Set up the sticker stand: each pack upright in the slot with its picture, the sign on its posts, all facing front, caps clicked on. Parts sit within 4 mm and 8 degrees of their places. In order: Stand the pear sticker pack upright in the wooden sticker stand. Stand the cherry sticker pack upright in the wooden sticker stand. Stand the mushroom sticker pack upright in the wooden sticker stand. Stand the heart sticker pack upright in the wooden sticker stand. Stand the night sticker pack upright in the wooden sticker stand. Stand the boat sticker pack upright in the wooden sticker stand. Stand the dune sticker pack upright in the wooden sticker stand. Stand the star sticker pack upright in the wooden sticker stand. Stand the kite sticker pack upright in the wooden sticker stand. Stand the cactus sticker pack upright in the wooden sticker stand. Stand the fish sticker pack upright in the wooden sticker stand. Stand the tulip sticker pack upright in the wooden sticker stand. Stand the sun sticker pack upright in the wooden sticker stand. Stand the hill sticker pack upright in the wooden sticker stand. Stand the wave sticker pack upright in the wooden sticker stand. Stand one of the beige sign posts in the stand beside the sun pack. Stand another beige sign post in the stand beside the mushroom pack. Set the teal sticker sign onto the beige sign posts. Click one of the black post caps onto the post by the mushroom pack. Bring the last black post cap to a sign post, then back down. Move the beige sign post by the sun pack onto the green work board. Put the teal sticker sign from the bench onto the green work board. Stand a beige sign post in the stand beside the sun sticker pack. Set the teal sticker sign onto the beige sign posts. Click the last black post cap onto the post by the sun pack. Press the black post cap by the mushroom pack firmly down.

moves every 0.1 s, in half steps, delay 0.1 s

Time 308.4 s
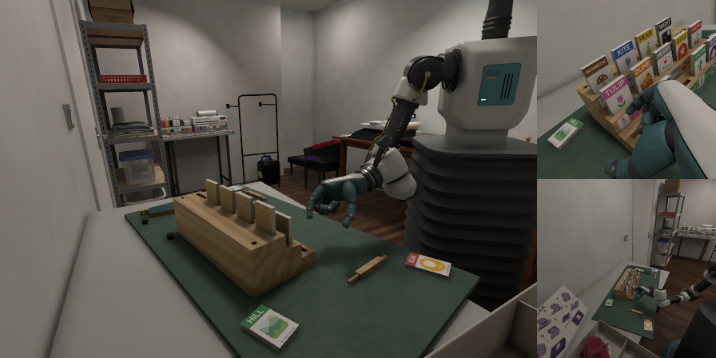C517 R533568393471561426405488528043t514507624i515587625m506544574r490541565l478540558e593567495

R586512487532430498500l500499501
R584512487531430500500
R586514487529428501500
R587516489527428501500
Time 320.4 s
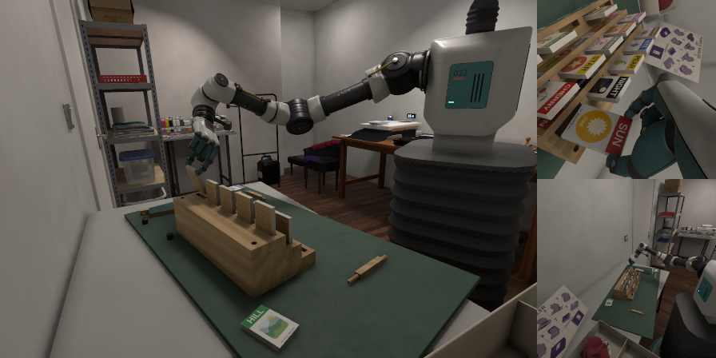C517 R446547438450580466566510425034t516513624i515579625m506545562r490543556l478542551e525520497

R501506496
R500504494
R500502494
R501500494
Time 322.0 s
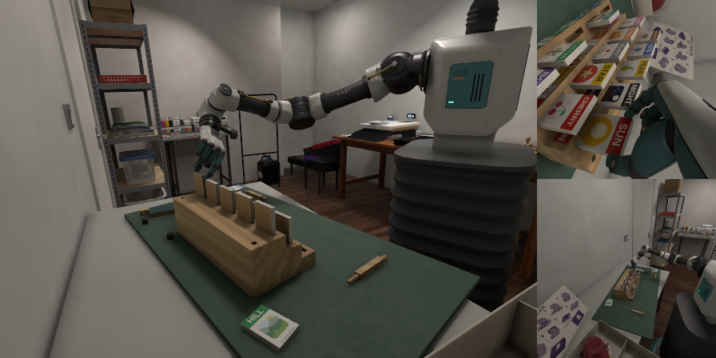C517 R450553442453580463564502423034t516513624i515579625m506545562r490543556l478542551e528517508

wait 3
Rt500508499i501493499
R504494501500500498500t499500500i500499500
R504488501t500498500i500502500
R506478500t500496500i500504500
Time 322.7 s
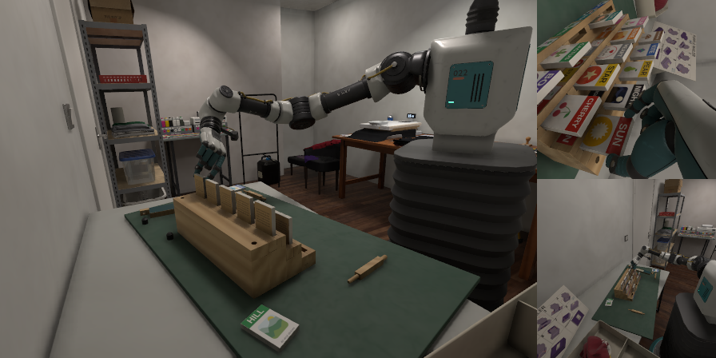C517 R450554442453581463564502423036t515511624i515580625m506545562r490543556l478542551e528517507

R512466493500504498500t500494500i500507500m500499503r500499502l500499501
R517458484501508496500m500499506r500497503l500500503
R527460459501514490500t500498500i500503500r500498506l500499504
R534470430498520483500m500500506r500499504l501497504
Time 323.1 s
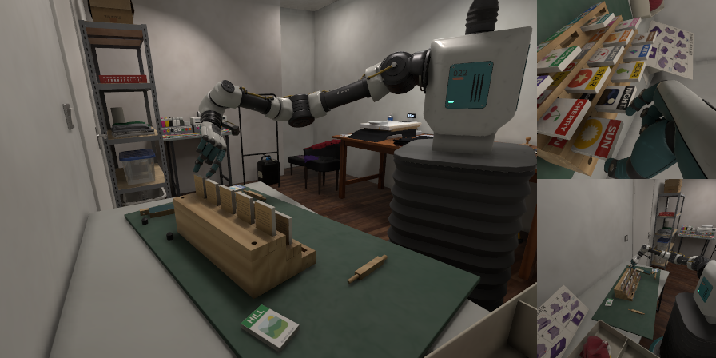C517 R452548440454582465561501421044t515506624i515587625m506544566r490541558l478541553e528515509

R543482397500528477500m500500506r500500503l501498505
R546490376500536475500m500500505r500500502
R546496363500540475500m500500503r500500502
R542502360500542477500r500500502l500500502
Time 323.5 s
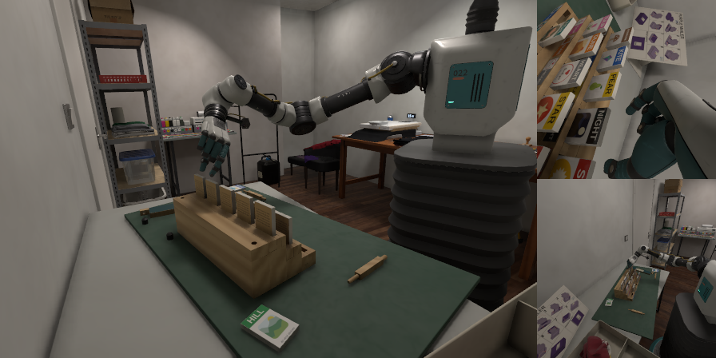C517 R461546418461589475541492409044t515507624i515587625m506544573r490540563l478539558e528528495

R544518361496544476500r500500502
R547534365493546478500r500500502
R549552374491546477500
R550558377493548480500r500500501
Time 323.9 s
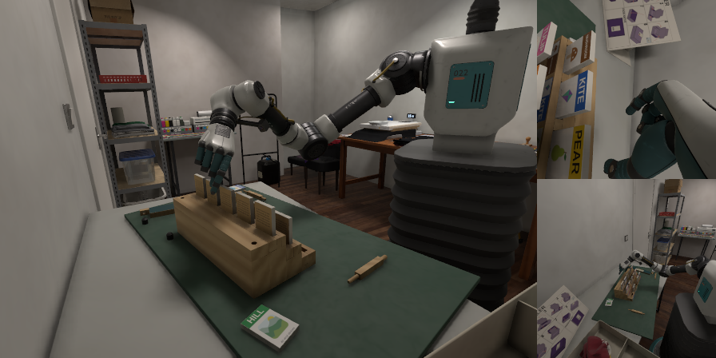C517 R468551395469593482515486402044t515507624i515587625m506544574r490540565l478539560e535543468

R554548380499548481500
R555530382505548481500
R559510385513550483500
R559502391517552484500
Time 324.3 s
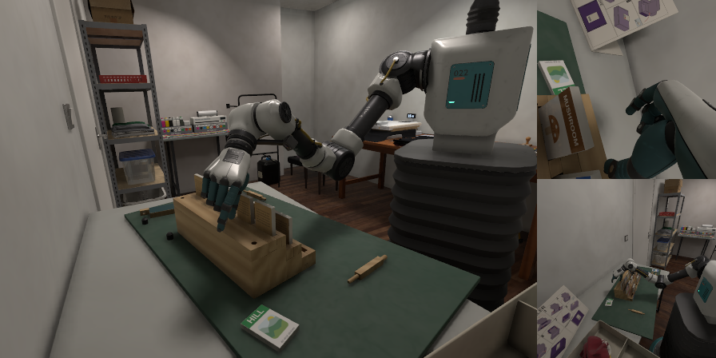C517 R478559372478597490481486403044t515507624i515587625m506544574r490540566l478539560e550548441

R555518400518554488500
R547548415514554493500
R531580442511544499500
R517592467505532503500
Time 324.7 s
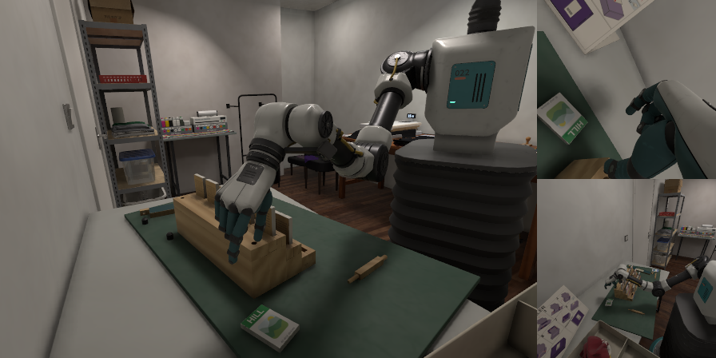C517 R488565354486599506448498415044t515507624i515587625m506544574r490540566l478539560e563543421

R505590489503520503500
R503572495500510502500
R502542499500504502500
R504522501
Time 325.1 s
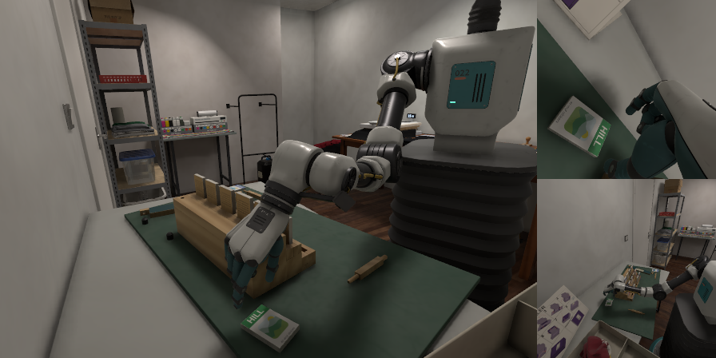C517 R489581351486599510438499422044t515507624i515587625m506544574r490540566l478539560e567545421

hold
hold
hold
hold
hold
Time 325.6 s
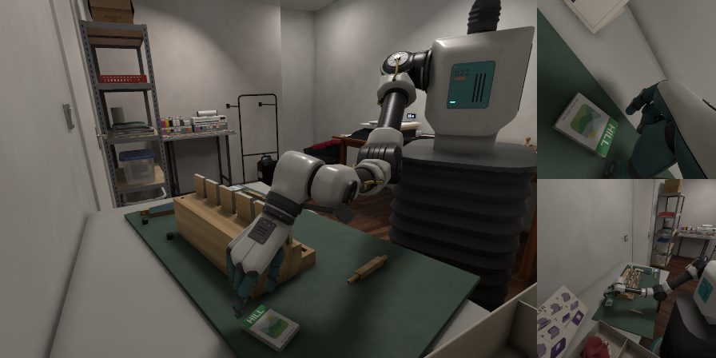C517 R489583351485598510438499422044t515507624i515587625m506544574r490540566l478539560e567545421

R502496500
R500496500
hold
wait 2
R502506500
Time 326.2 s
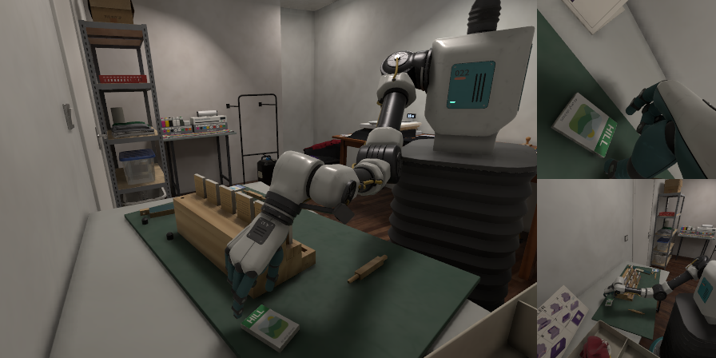C517 R489583351485598510438499422044t515507624i515587625m506544574r490540566l478539560e566545421

R502514500
R501524502
R501528502
R502528500
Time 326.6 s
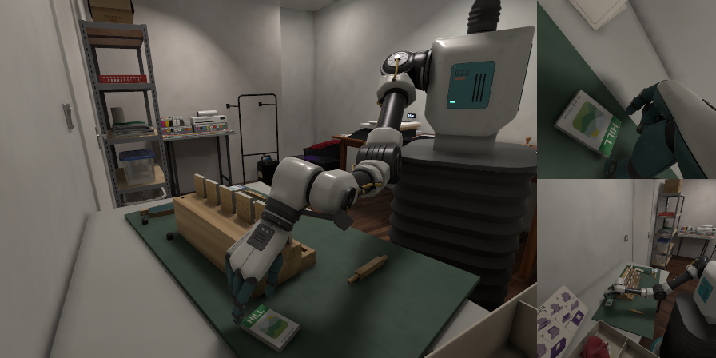C517 R489588351485598510438499422044t515507624i515587625m506544574r490540566l478539560e566545422

R502522499
R502514499
R502506500
R504502501
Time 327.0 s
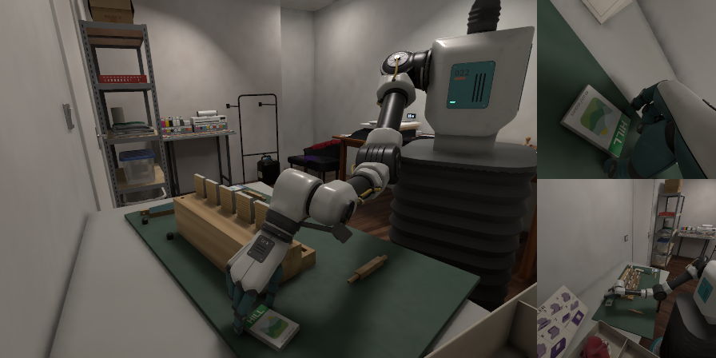C517 R489592351485598510438499422044t515507624i515587625m506544574r490540566l478539560e566545422

hold
hold
R502500500498498500500t500510500i500490500
Rt500504500i500496500l501500499
R501498502499500498500t501511500i501492500m500500498r500501498l501500497
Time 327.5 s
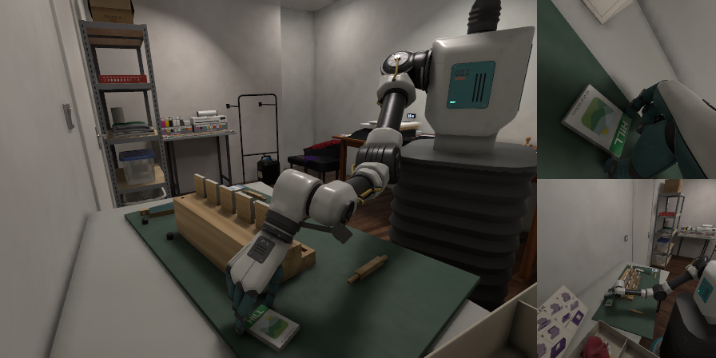C517 R489592351486599509438499421039t515508624i515581625m506544574r490540566l478539560e566545422

R502500500497500497500t501517499i502488499m500500497r500500497
Rt501517498i501487498m500500497r500500497l501500497
Rt501517498i501487498m500500497r500500497l501500497
R502500500498500500500m500500497r500500497
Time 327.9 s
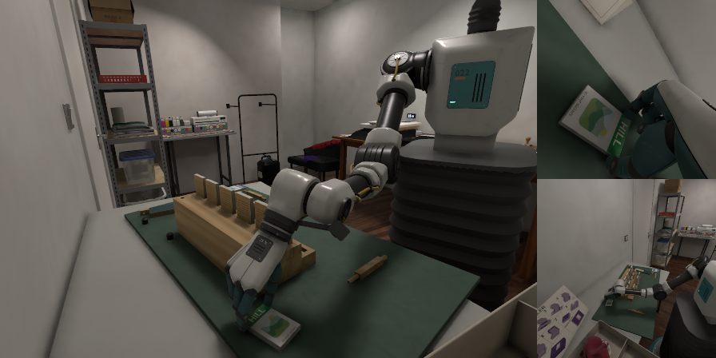C517 R489592351488599508438499421034t515511624i516577625m506544570r490540562l479539555e566545422

Rt502518498m500500497r500500497l500500498
Ri501488498m500500497r500500497l500500498
Rm500500497l500501498
Rm500500497r500501497l500501498
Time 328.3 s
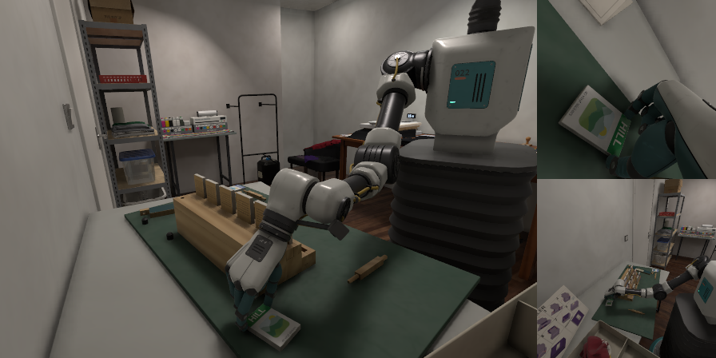C517 R489592351488599508438499421034t515512624i516577625m506544566r490540559l479539553e565545422

R502496499
R502490499m500501498l500501499
R502474500
R499454504500496502500t501516498i501486498m500501498r499501499l500501499
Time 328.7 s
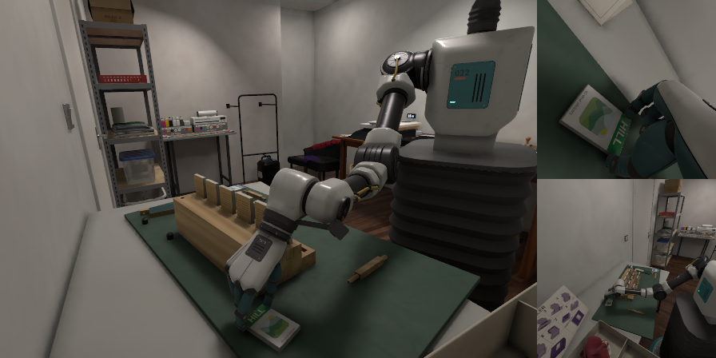C517 R489590351488599508438499421034t515513624i516579625m506545564r490541557l478541552e565545423

R498430508501490504500
R498408510500482506500
R496386509498474508500r500502499
R493368513495464511500
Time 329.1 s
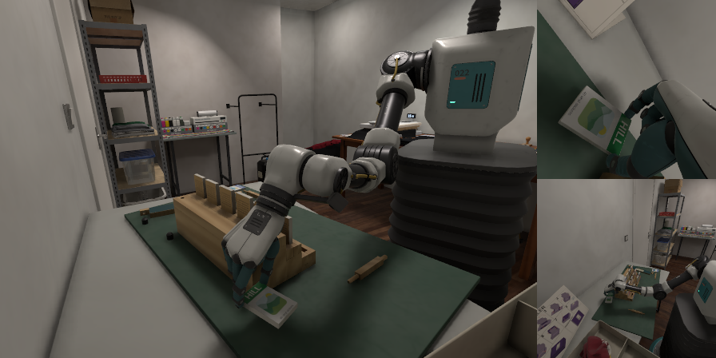C517 R487572353483598505449496414034t515513624i515579625m506545562r490543556l478541551e564545423

R483364527494456515500
R471374550495452519500
R459386564496454524500
R462400560498460522500
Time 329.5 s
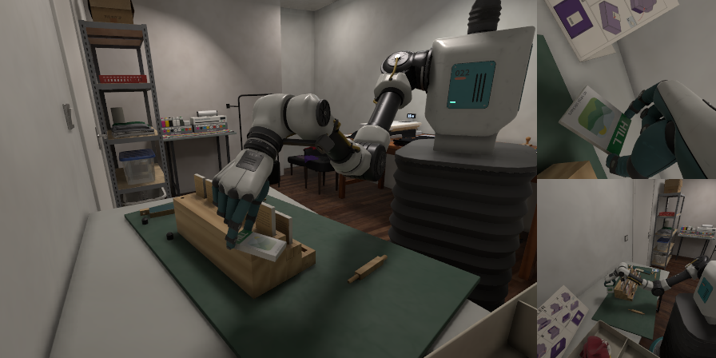C517 R482551360471596496475488404034t515513624i515579625m506545562r490543556l478541551e554543429

R472422546497470518500
R482444530499480512500
R492470516500488508500
R499484506
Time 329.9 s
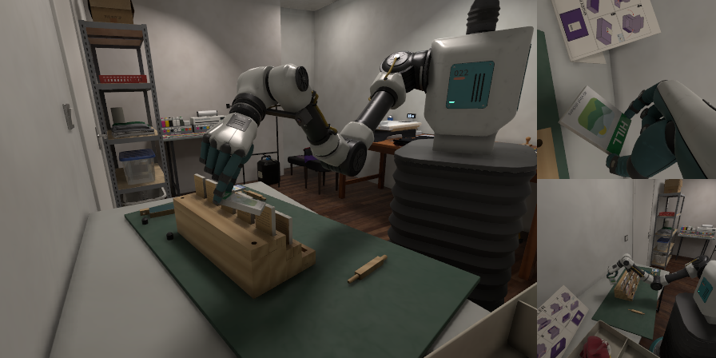C517 R477539367463592490492486401034t515513624i515579625m506545562r490543556l478541551e547541434

hold
R504496501
hold
B499500499
B493501489
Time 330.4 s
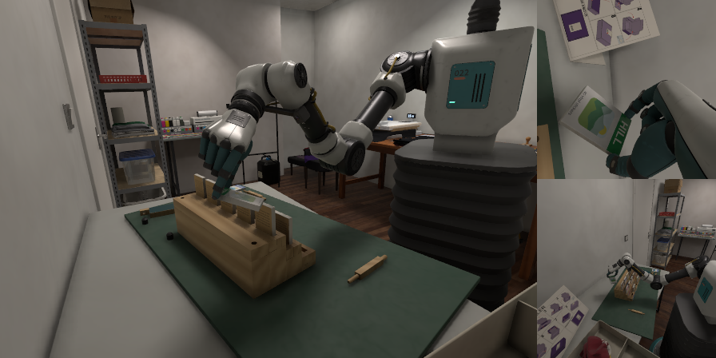C517 R476539367462592490493486401034t515513624i515579625m506545562r490543556l478541551e547541435

B481502472
B469504453
B462505444
B461505442
